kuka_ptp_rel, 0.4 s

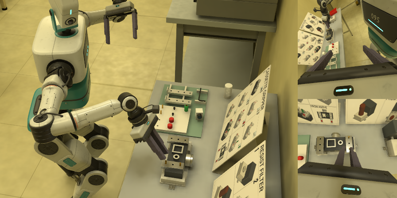R joints 33 99 -26 115 -104 72 50, 455 -517 103, 48 -23 -85, -43 -90 0, 20. L joints 68 42 -22 128 -65 90 -25, 303 60 261, 1 -78 -63, -92 25 -32, 128. Torso joints 290. Base. Camera 368 -1552 1269, 3 76 -65, 100 -5 -2

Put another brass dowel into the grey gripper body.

R: PTP_REL {A1 0.81, A2 -9.13, A3 6.44, A4 10.93, A5 -2.71, A6 9.78, A7 1.63}
